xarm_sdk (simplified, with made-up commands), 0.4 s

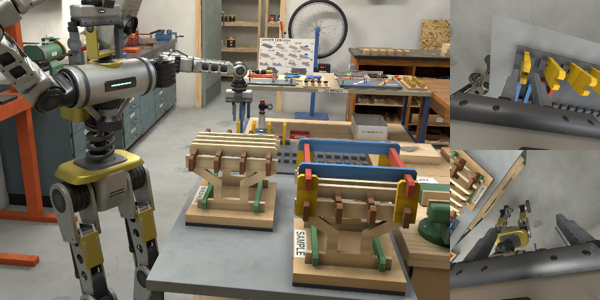R 300 -200 491, 0 0 -100, 0 -100 0, 110. L 38 660 115, 0 0 -100, 83 55 0, 25. Base. Camera 1329 -901 661, -62 71 -32, 75 66 1
right.set_servo_cartesian([300.2, -200.0, 490.9, -180.0, 0.0, 0.0])
right.set_gripper_position(850)
left.set_servo_cartesian([37.7, 660.4, 115.3, 179.8, -0.2, 123.7])
left.set_gripper_position(193)
base.move(0.0, 0.0, 0.0)

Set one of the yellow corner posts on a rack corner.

right.set_servo_cartesian([300.3, -200.0, 490.8, -180.0, 0.0, 0.0])
left.set_servo_cartesian([37.7, 660.3, 85.3, 179.8, -0.2, 123.6])
